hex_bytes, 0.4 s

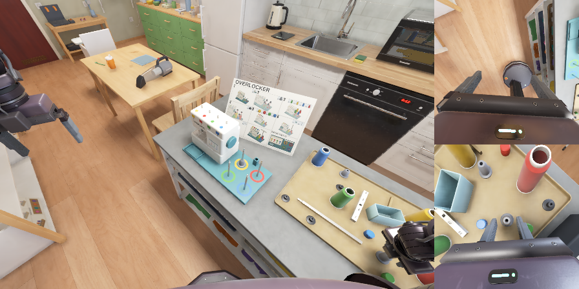R 576 658 107, 41 91 2, 6 0 -100, 42. L -422 331 295, 0 100 -4, 92 1 38, 110. Base. Head -6 48. Camera 728, 0 75 66, 100 0 0

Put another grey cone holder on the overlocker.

7557FF9838167E580B9D2803803801800800800000800800800800800
